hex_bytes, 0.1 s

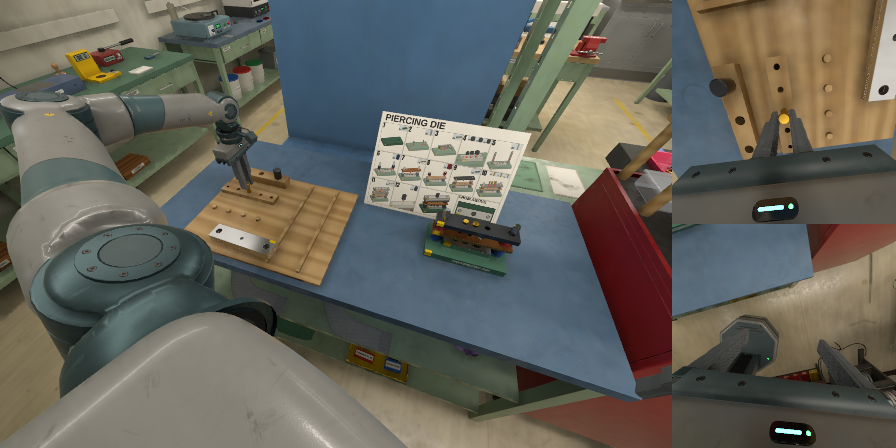R 468 403 17, 0 100 0, 74 0 -67, 128. L -306 567 688, 0 100 0, -34 0 -94, 19. Base. Head 42 48. Camera 636, 0 75 66, 100 0 0

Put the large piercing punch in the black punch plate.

8008008008008008000007FF7FF79B800800800FF4800800800800800
